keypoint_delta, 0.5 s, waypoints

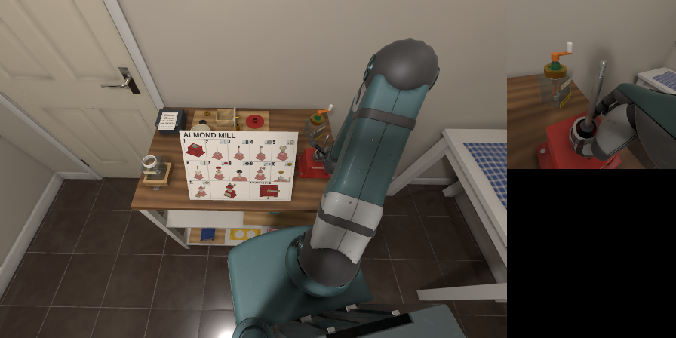R 281 745 533, -29 87 40, 81 0 59, 24, tips 15 19 124, 15 74 125, 6 44 67. Base. Head -12 58. Camera 1703, 0 85 52, 100 0 0

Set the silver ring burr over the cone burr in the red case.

R500504500512500509488500491t500504500i501496500m500500500 B500500500 E501500
